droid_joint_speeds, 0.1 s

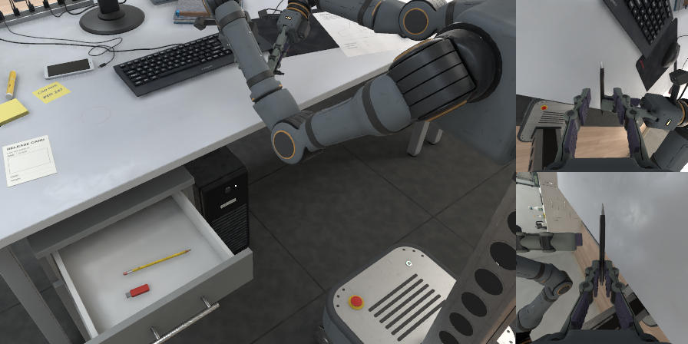R joints 62 -16 27 49 -99 -7, 574 119 341, -35 76 -55, 25 -49 -84, 8. L joints 37 12 93 41 -112 50, 592 180 377, 24 -45 -86, 50 -71 50, 40. Torso joints 570. Camera -239 753 974, 58 -42 -70, -59 -81 0

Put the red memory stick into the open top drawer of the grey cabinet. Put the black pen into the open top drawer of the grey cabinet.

[0.01, 0.00, -0.02, 0.00, 0.01, -0.01, 1.00, -0.11, -0.18, -0.16, -0.24, 0.21, -0.17, 0.62, 0.000]
